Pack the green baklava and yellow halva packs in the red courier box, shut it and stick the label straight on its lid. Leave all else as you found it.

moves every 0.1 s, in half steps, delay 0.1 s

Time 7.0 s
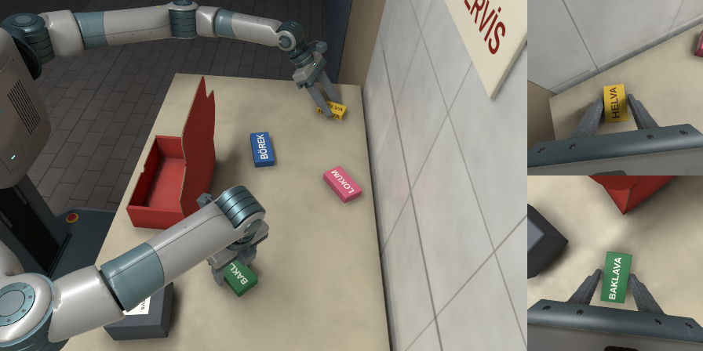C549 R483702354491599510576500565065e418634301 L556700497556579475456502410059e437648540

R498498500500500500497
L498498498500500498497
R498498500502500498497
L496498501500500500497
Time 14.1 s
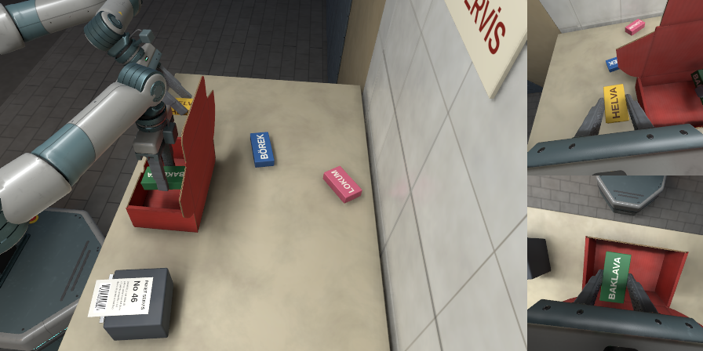C549 R443680403500600500509500600055e394621334 L447671463561579497493502400049e391632547

R498590500
R498572498
R498552500
R498538498
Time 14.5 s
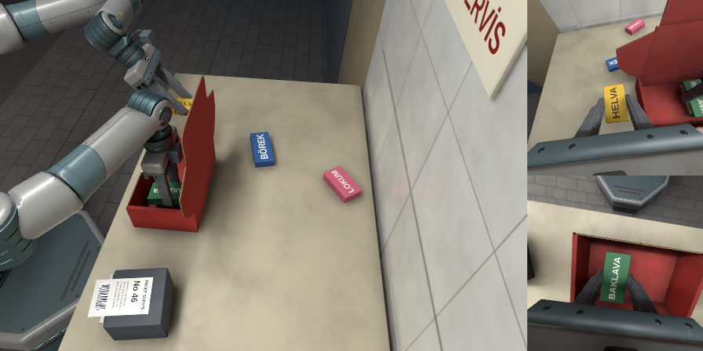C549 R443695403500600500509500600055e394630333 L447671463561579497493502400049e391632547

R498522498
hold
hold
hold
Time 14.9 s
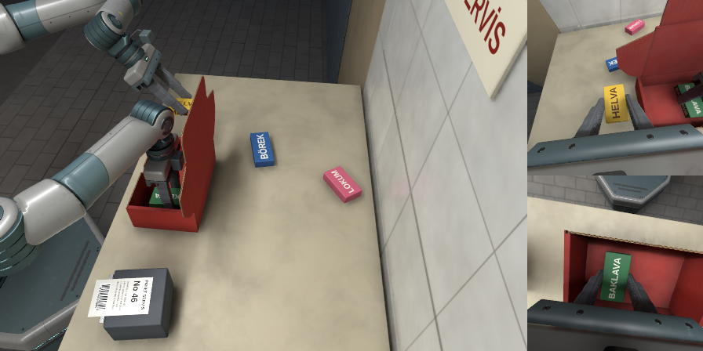C549 R443700403500600500509500600055e395632333 L447671463561579497493502400049e391632547

R498502498500498500516
hold
hold
hold
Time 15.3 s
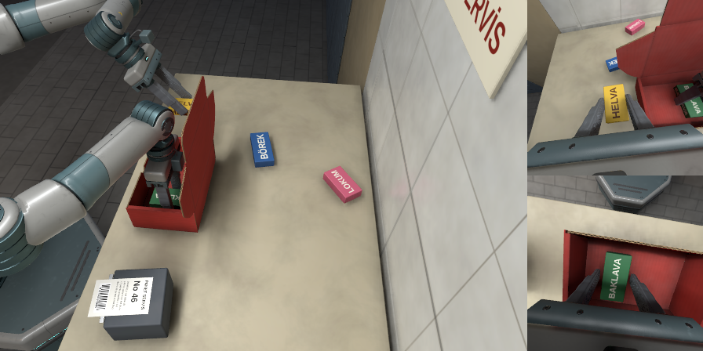C549 R443701403500600500508500600071e395633333 L447671463561579497493502400049e391632547

R498494500
R498484500
R496468501 L497496496
R496438499 L497498484
R496410499e497446505 L496498468e519494472
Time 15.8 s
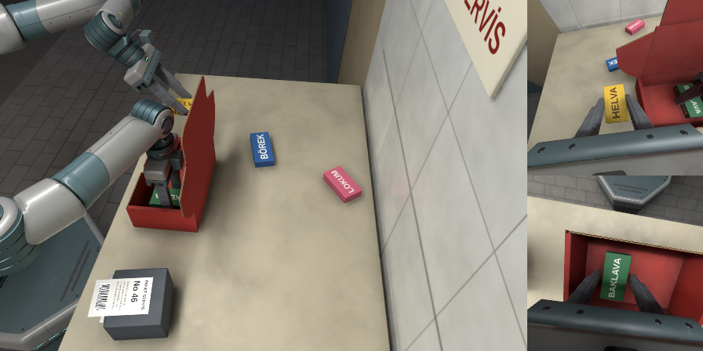C549 R443699403500600500508500600071e395632333 L447671463561579497493502400049e391632547

R495380497500502500500 L495500436e536492444
R492366491500506500500 L493500405
R489358478500520498500 L492500377
R488362460498534498500 L491502361
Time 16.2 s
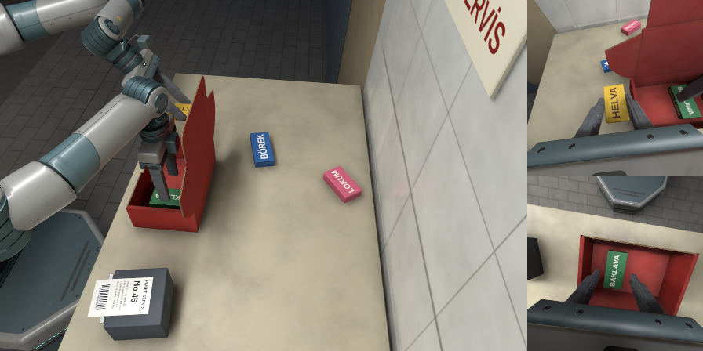C549 R442683403500600500509500600071e394622333 L447672455561579497493502400049e396630540

R486378440496552499500 L488502358e558494360
R484394430496562499500 L489502365
R484412422495570497500 L491500394
R484420420495572497500e463438458 L493500424500500498500
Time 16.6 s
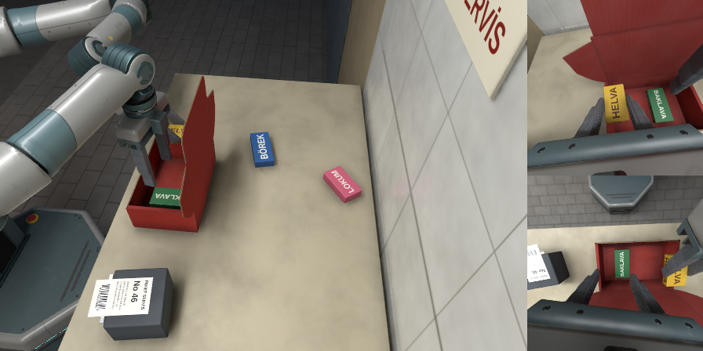C549 R441664396501600498532501595071e390611329 L446672434561579498493502400049e405629519

R486428421493572497500e460430463 L495498456
R491430426493572497500e462432473 L496498480
R501436433493572497500e471446485
R513444440493572497500e478448500
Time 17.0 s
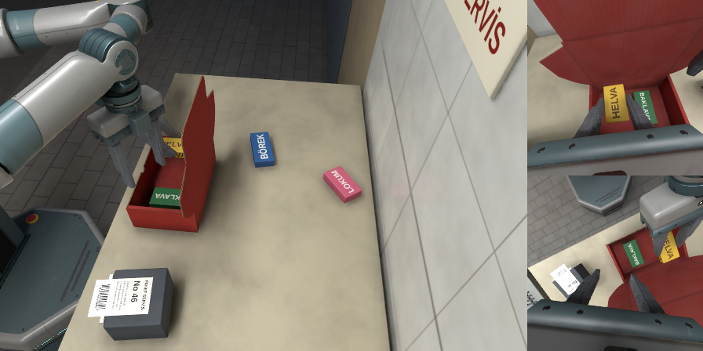C549 R439652383501600495566503575071e384600323 L445672424562579498494503400049e408629510

R529454451495572497500e485450519
R544460463495572495500e499458537
R558468476495572495500e513474556
R571476488493572495500
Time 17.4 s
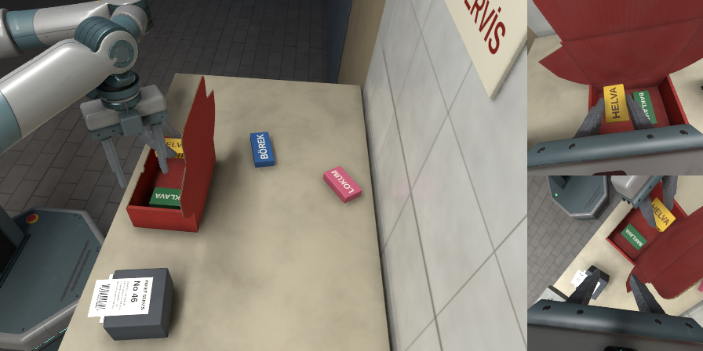C549 R443644375500600492590503544071e380592324 L445673424562579498493502400049e408629510

R578484495493568495500
R575490499493562495500
R561492500495550497500
R541494500497536496500
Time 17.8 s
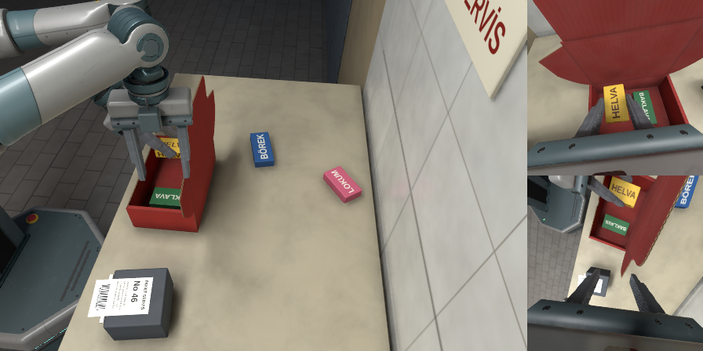C549 R454641373498599489600503507071e385590336 L445673424562579498493502400049e408629510

R522494500
hold
hold
hold
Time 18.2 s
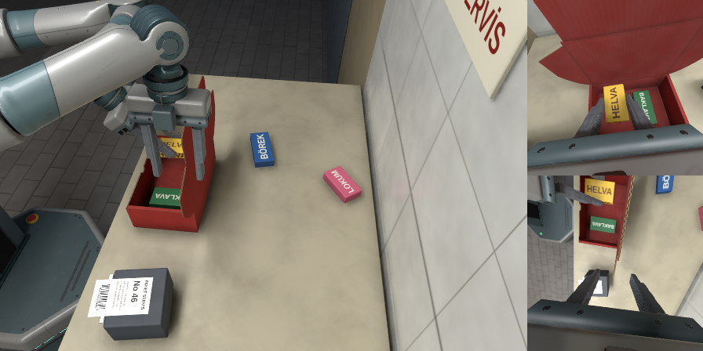C549 R460640373497599488600502492071e387591343 L445673424562579498493502400049e408629510

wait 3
L498498500
hold
hold
L498508500
L500522500
L500550498500502500500
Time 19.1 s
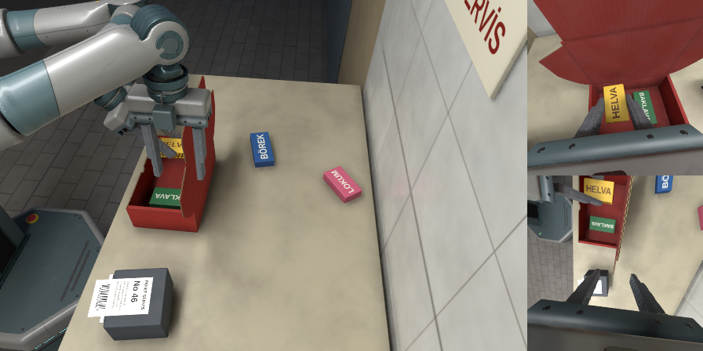C549 R460640373498599488600501492071e387591343 L445673424562579498493502400049e408629510

L502576498
L500594498e500558500
L500600500
L498588500
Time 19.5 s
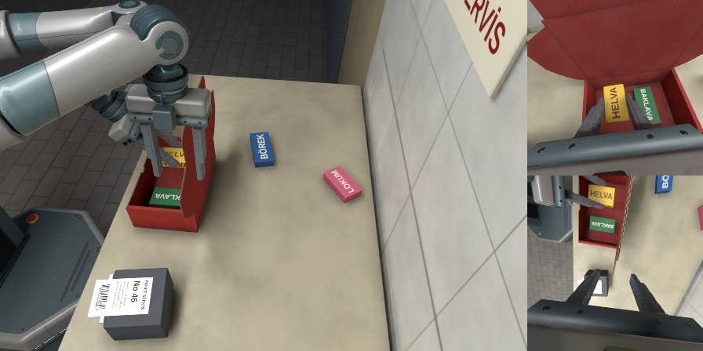C549 R460640373498599488600501492071e387591343 L446683424562579497493502400049e408636510

L498572500
L498552500
L498538500
L498522500
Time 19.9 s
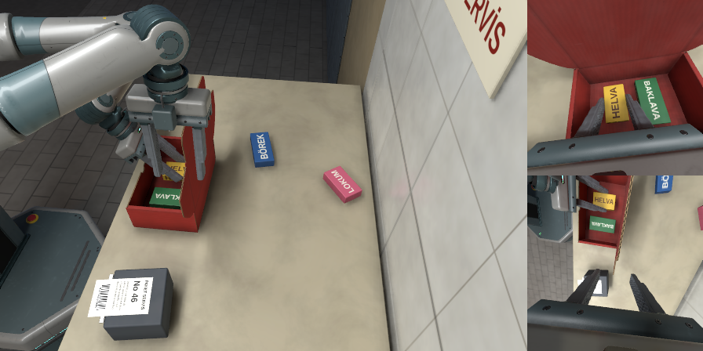C549 R460640373498599488600501492071e387591343 L446696424562579497492502400049e408644510

hold
hold
hold
hold
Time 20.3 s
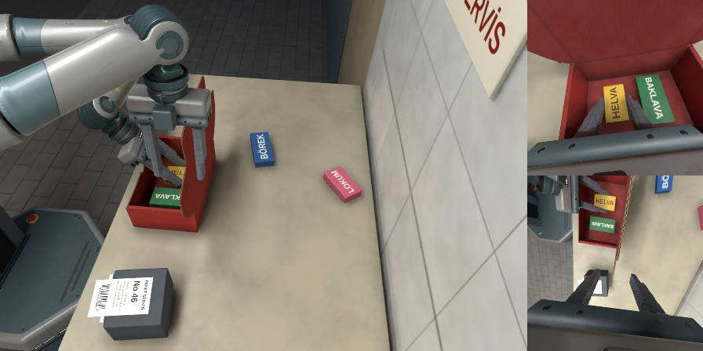C549 R460640373498599488600501492071e387591343 L446699424562579497492502400049e407646510

R493500497500502500497 L498498500500500500516
R493500495 L498496500
L498486500
R493498497500502500497 L496470499
L496442499e503464495
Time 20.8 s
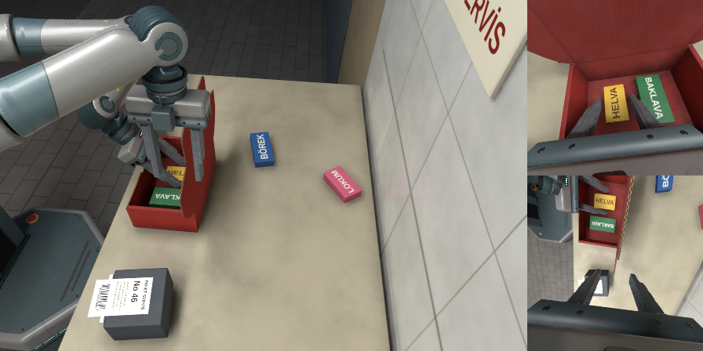C549 R460641372498599488600501491068e387591342 L446699424562579497492502400065e407646510

R496498501500500500497 L494414501e503446495
R496498501500500500500e504504507 L494384501502502500500e502426500
R498498500500500500497 L495368505502504502500e499418506
L495362517507516507500e492414522
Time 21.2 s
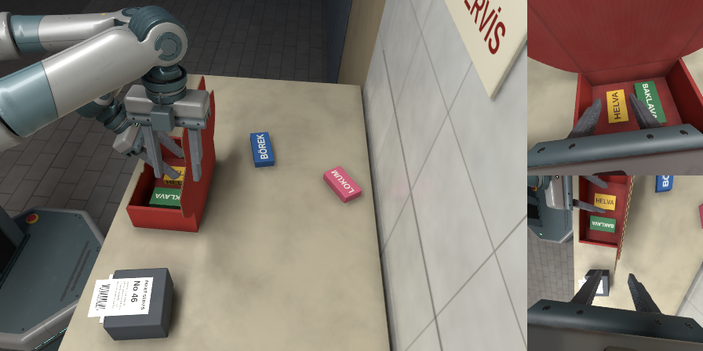C549 R460640372497599488600502491062e387591342 L445688424562579497492502400065e408639510

R498498500500500500497 L496366531513528512500e484412540
L497382547518542517500
R496498501500500500497 L498402560522552520500
L499420566525560524500
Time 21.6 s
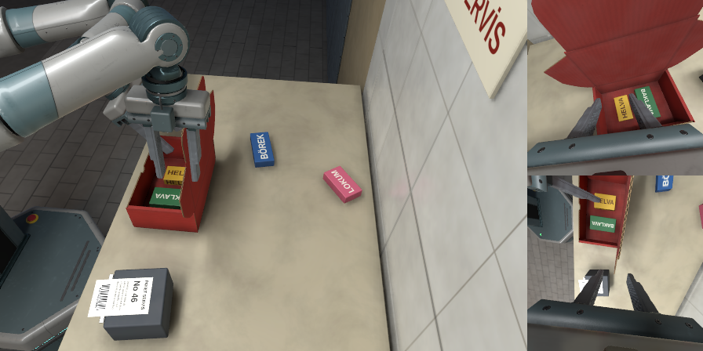C549 R460641372497599488600502491056e387591342 L445667428557582494480507402065e406625515

R496498501500500500497 L500430569525562524500
L502436569525562525500
R498498500500500500497 L502438569525562525500
L507442564527562525500
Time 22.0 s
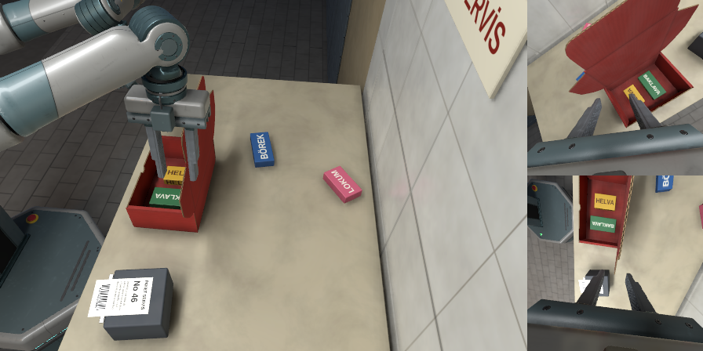C549 R459640372497599488600502491050e387591342 L445655438543590490449515416065e401617526

R498498498500500500497 L511446557527562523500
L518454547527562523500e497462484
R496498499500500500497 L526458538527562523500e500448467
R496498499 L536466527527562523500e504444450
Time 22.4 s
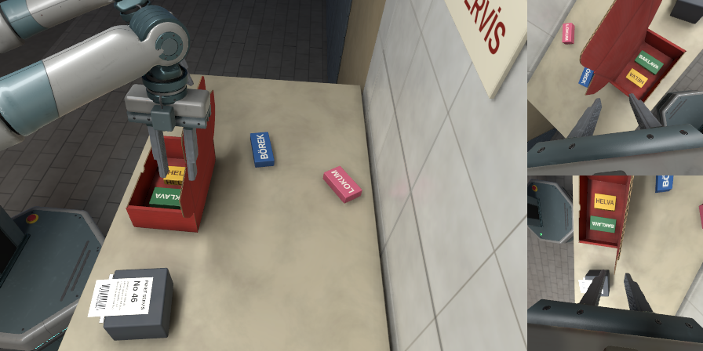C549 R460640372497599488600502490044e387591342 L447647448527596491422517440065e399612528

L547470519527562523500e508438429
L557478509527562523500e512436406
L565484499527562523500e515442383
L566488495525558522500e515450369
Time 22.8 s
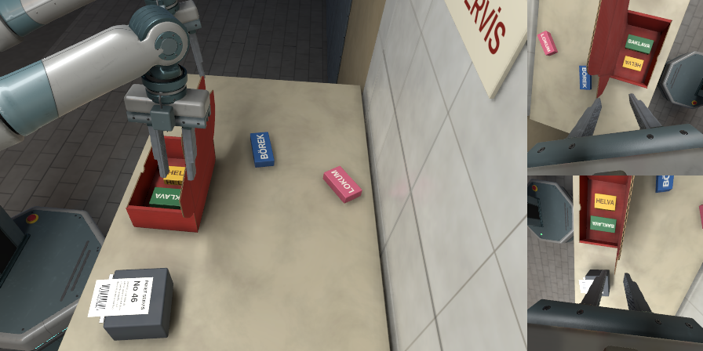C549 R459640373497599488600502490041e387591342 L454642452512599498405511472065e400602519

L564488491522554518500e514466365
L550490494517542513500
L534492495514530507500
L518494498
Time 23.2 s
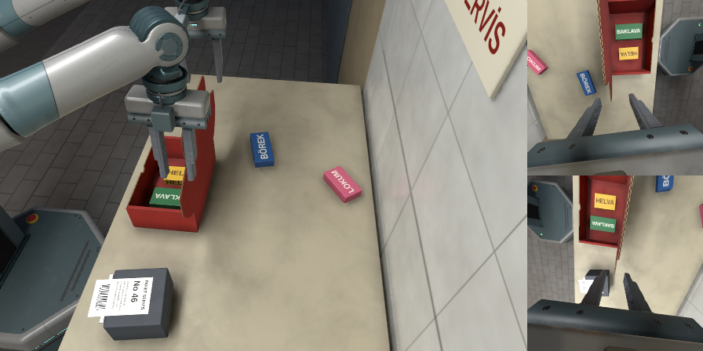C549 R460641372497599488600502490041e387591342 L464641451501600508400500502065e402596499

L508498500504508501500
hold
hold
hold
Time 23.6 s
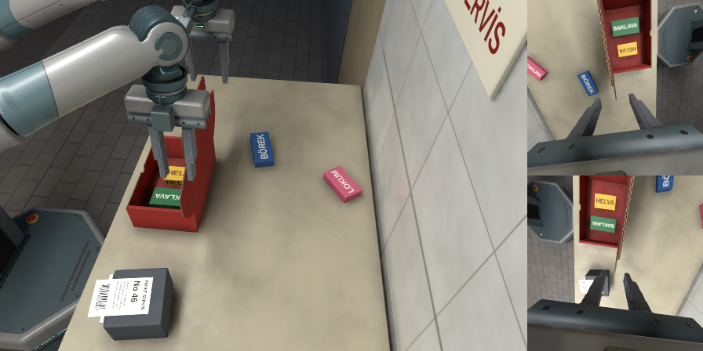C549 R459640372497599488600502491041e387591342 L467640451499599512400498509065e402595493

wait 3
L496498501
hold
hold
R496508501500500498484 L494506501500500500460
R496518501 L494516501500500498460
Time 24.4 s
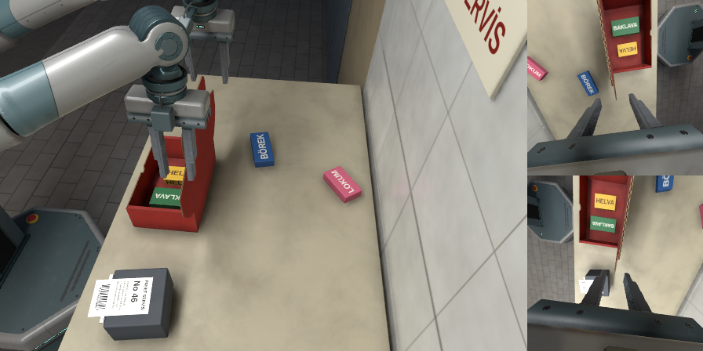C549 R459640372497599488600502490041e387591342 L467641451499599512400498510065e402595493

R496536501 L492536502500500498460
R496552501500498498500 L494552501
R496562501 L494562501
R496566501 L496566501500498500500
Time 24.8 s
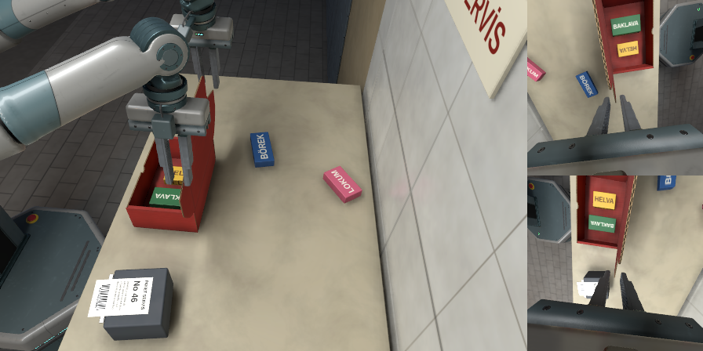C549 R459646373498599488600501491025e387593340 L466646451500599512400499510023e403598497

R496556501 L496554501
R496540501 L496542499e507520505
R496524499
hold
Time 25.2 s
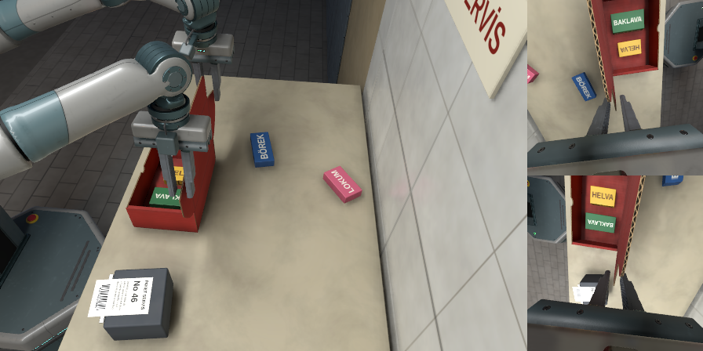C549 R459655373498599488600501491025e388597336 L466655451500599512400499509023e404603500

hold
hold
hold
R498498500500500500497 L498498500500500500497
hold
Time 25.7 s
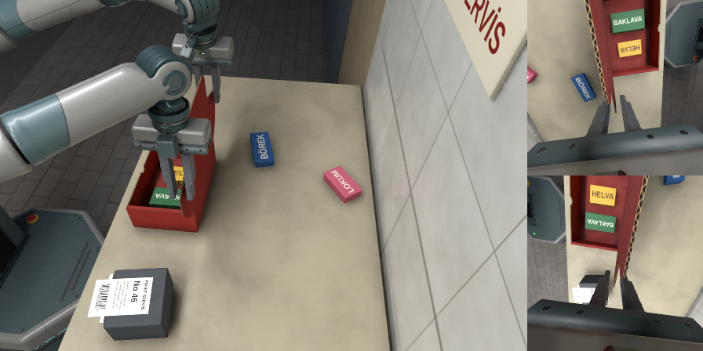C549 R459656372498599488600501491025e388598335 L466656451500599512400499509023e404602500

R498498500500500500497 L498498500500500500497
hold
R498498500500500500497 L498498500500500500497
hold
